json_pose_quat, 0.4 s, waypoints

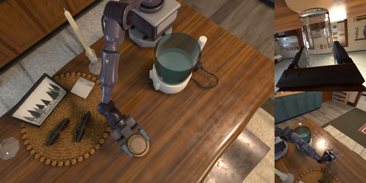R 472 402 108, 4 91 -42, -100 4 0, 69. Camera 462 451 743, -20 -30 -93, -72 69 -6
{"arm": {"position": [0.472, 0.402, 0.108], "rotation": [0.389, -0.583, 0.609, 0.371], "gripper": 0.069}}

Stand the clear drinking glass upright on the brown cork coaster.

{"arm": {"position": [0.473, 0.402, 0.091], "rotation": [0.391, -0.582, 0.610, 0.370], "gripper": 0.060}}
